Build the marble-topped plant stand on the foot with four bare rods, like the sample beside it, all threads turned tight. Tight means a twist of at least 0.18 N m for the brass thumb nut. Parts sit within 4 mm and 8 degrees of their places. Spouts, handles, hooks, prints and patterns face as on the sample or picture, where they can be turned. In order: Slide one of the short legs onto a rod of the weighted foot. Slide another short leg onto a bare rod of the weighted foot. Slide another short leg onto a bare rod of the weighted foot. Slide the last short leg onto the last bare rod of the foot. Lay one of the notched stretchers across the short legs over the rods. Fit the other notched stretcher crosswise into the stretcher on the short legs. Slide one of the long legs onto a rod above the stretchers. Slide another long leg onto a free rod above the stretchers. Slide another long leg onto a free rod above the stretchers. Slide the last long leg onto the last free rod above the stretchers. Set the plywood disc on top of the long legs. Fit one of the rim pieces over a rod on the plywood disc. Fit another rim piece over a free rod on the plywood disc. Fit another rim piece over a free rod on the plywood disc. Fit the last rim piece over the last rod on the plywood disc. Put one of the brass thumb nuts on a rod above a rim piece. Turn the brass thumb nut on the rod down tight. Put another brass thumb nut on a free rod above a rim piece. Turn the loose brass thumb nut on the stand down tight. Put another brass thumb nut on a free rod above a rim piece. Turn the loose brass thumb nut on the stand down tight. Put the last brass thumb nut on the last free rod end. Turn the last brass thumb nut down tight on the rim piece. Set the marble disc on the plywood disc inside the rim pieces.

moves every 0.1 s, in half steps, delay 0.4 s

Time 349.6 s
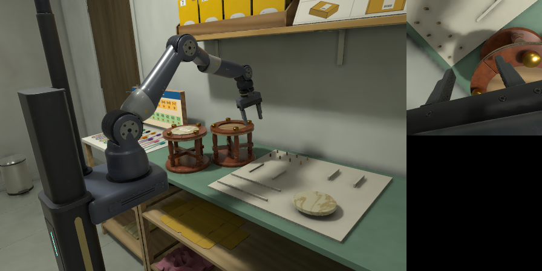C517 R552591573525597505410525464077e477496525

R508530373513500469500
R507530375517506471500
R508532373519510472500
R510532374519514472500
R511534373515512470500
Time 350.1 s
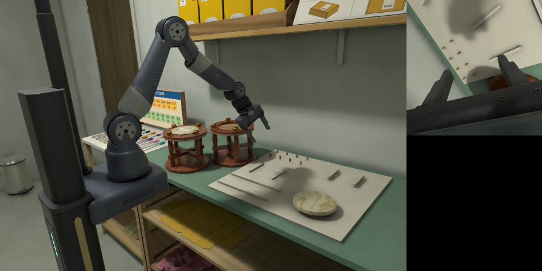C517 R555598539552584516425554463077e473486507

R511534373512512468500
R509536376513510466500
R509538376511510465500
R508538378510512462500
R509538380511514460500
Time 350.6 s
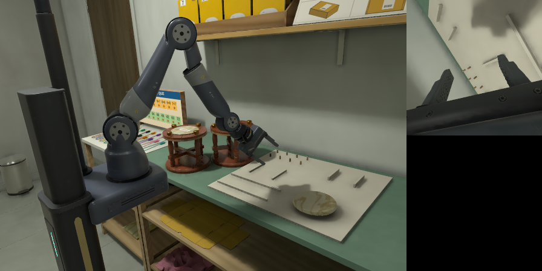C517 R557608506574563521440577480077e484491491

R508538389511512460500
R506538402509510461500
R503532435504508472500
R499524465503506483500
R498510487
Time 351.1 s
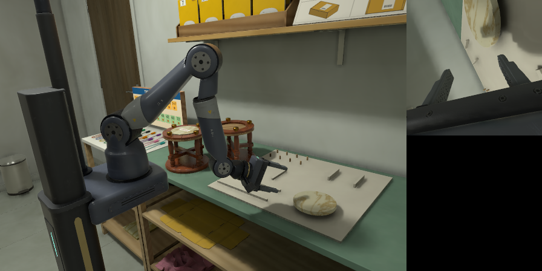C517 R560619473593532518469595494077e501515464

R499502497
hold
hold
hold
hold
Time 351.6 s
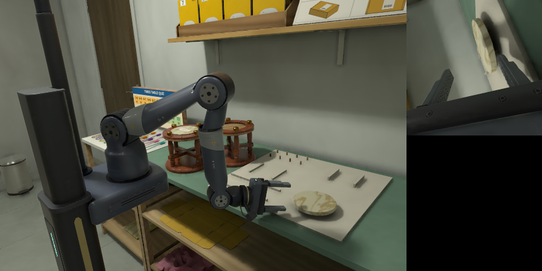C517 R560624464597518514483598498077e505529454

R499500502
R498500503
hold
R499498502
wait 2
R512504503
R525510505
R534512506
R536510505
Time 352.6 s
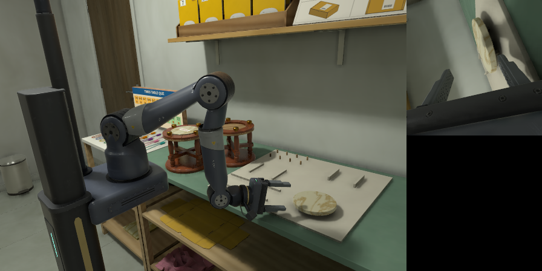C517 R560624464597518514482598498077e505529455

R532506505
R527504506
R523504504
R523504504
R521502503
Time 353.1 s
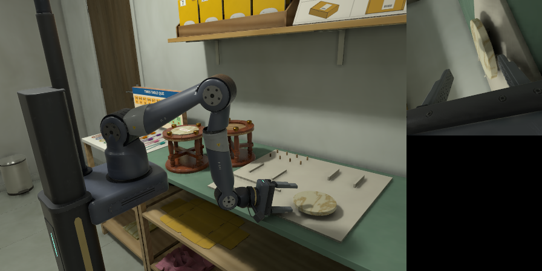C517 R568627465597518514482598498077e507532458

R517502503
hold
hold
hold
R499498502500500500460
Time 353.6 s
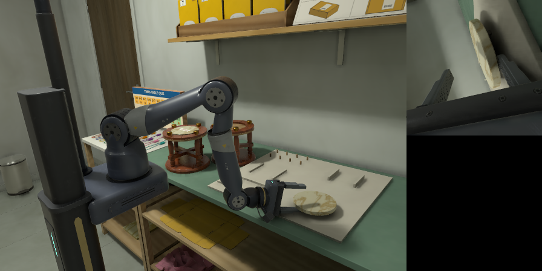C517 R574628466597518514482598498077e508534460

R500498500500500500460
R498498499500500500460
R498498499500500500460
R499498502500500500460
R499496502500500500460
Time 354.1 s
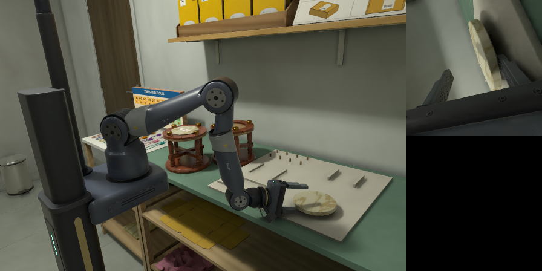C517 R575628466597518514482598498068e508534461

R497498501500500500460
R498498499
hold
hold
hold
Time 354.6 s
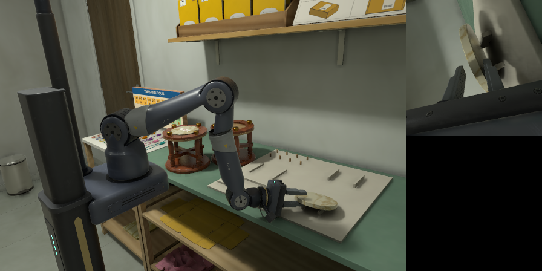C517 R575628466597518514482598498023e508533461

hold
hold
R497494501
R497492501
hold
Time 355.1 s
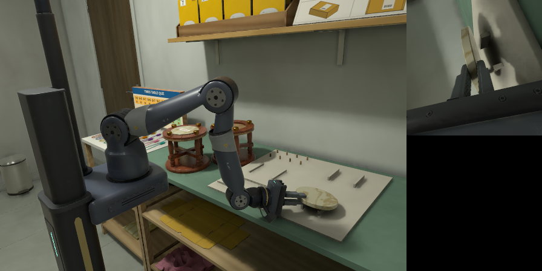C517 R575629466597520514481598498014e508533461

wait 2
R498478499
R496460502
R493440512500502496500
R487430527500504496500
R477426552500508496500
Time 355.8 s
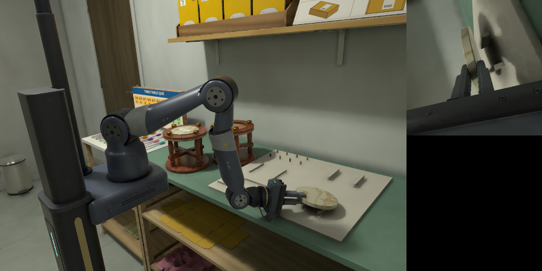C517 R575628466597520514480598498014e508532461

R467430573502512497500
R464436588502514497500
R462442591500514496500
R461448593500512496500
R460452594501514498500
